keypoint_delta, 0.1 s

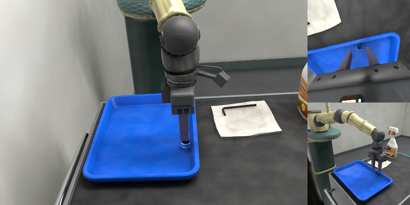R 28 466 676, 0 100 1, -6 1 -100, 42. Camera 1482, -5 50 86, 100 9 0

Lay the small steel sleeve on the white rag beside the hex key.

R498500499501501501501501501
